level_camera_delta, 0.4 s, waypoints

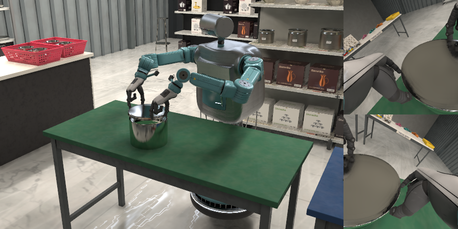R -184 629 1766, 14 98 -17, -79 1 -61, 40, tips 10 9 124, 14 85 125, 6 44 66. L -66 629 1619, -14 98 17, 78 0 62, 40, tips 11 -10 124, 14 -85 125, 6 -44 70. Base. Camera 803, 0 36 93, 100 1 0

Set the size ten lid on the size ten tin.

R505499496500499500497t505501500i501498500m500500503 L499499503501501501499t505499500i501501501m500500502 B500502502
